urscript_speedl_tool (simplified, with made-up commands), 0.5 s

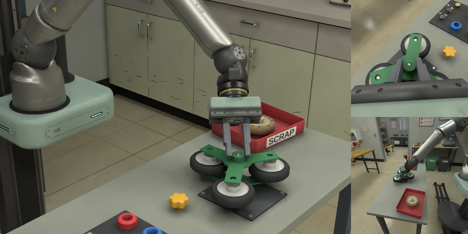R 135 562 1053, 3 67 -74, -100 0 -4, 28. Camera 662, 0 42 91, 100 0 0

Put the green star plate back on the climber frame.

speedl(in_tool([-0.015, 0.000, 0.012, 0.00, 0.00, 0.00]), a=5)
rq_move(213)
